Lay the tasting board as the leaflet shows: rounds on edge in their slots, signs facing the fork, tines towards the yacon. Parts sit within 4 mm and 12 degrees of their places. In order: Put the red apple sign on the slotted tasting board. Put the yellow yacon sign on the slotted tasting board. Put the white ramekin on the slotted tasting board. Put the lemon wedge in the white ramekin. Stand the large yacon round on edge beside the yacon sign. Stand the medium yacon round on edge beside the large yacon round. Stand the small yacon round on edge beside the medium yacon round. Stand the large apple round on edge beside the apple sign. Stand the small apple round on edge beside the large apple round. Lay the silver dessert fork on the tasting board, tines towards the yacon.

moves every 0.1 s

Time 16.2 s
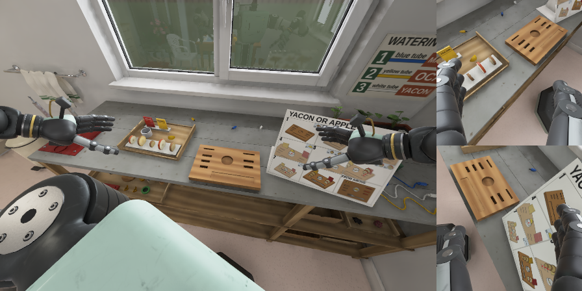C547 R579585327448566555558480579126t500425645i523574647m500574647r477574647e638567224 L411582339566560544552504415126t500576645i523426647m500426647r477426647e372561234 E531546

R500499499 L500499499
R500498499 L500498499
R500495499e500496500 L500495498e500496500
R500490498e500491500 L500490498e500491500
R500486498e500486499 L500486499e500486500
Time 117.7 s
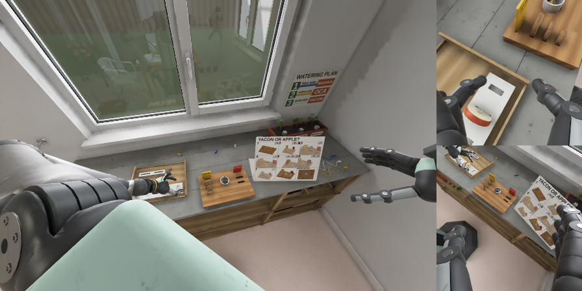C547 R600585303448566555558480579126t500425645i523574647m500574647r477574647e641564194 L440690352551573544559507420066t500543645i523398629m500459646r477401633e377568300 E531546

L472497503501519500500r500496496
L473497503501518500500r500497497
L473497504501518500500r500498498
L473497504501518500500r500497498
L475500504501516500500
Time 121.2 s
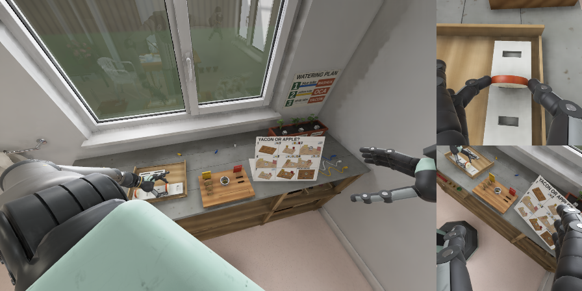C547 R600585303448566555558480579126t500425645i523574647m500574647r477574647e641564194 L421704354565573520520509402052t500536644i523410639m500467646r477411640e380583297 E531546

hold
Li500503501
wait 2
L501486499
L503471499500499500500e493467510
L509460500500497500500e497449522
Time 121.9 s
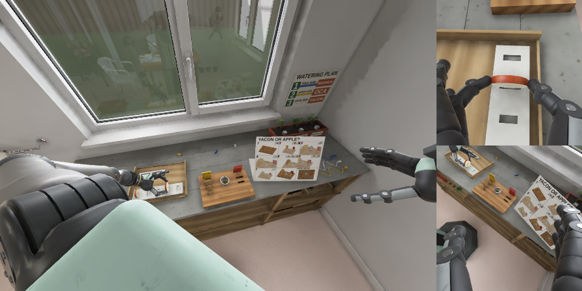C547 R600584303448566555558480579126t500425645i523574647m500574647r477574647e641564194 L421698354564574521521510403051t500536644i523414641m500467646r477411640e378575299 E531546

L518458500501494500500e506445533
L532463501501489500500e514453533
L541473503502485500500e513470524
L544484504503483500500e505490508
L544492505503483500500
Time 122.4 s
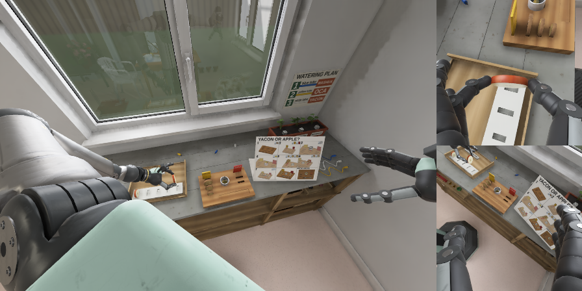C547 R600585303448566555558480579126t500425645i523574647m500574647r477574647e640563194 L437682357557573537542512410051t500536644i523414640m500467646r477411640e382555312 E531546

L544497505502483501500
L544498506502482501500
L544498506503482501500
L544499507503482502500
L544499507502483502500
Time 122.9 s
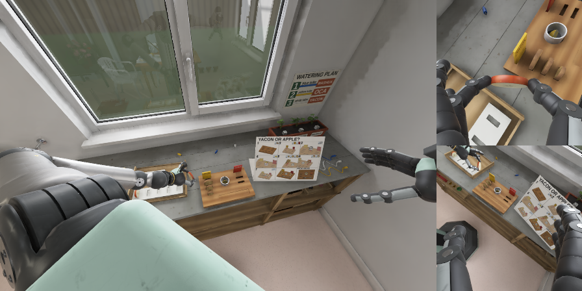C547 R600584303448566555558480579126t500425645i523574647m500574647r477574647e641564194 L462682362540572556569517430051t500536644i523414640m500467646r477411640e379579298 E531546

L545498508502483502500
L545498508502482502500e533568484
L544499507502482502500e543564490
L543499507502482502500e553557498
L543500507502482502500e561547511
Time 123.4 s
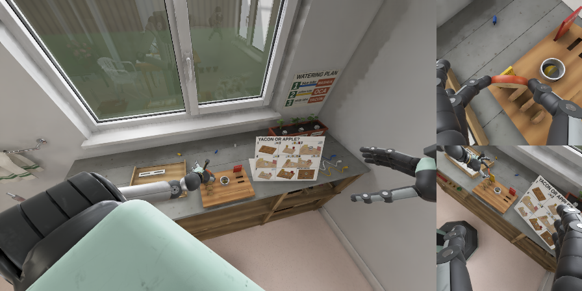C547 R600584303448566555558480579126t500425645i523574647m500574647r477574647e641563194 L487681367516572568587521456051t500536644i523414640m500467646r477411640e398614291 E531546

L544501507501481502500e569535527
L543502507501481502500e575522539
L542501508501482502500e580509544
L542501509501482503500e583497544
L543500509501481503500e584490536
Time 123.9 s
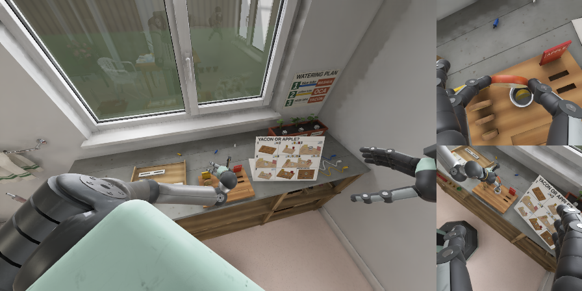C547 R600585303448566555558480579126t500425645i523574647m500574647r477574647e640563194 L512682370491571569596525487051t500536644i523414640m500467646r477411640e438623310 E531546

L543499510501481502500e582490520
L543503510501482502500e578496499
L542509509500483502500e577499481
L533520506500487502500
L522531504500490501500
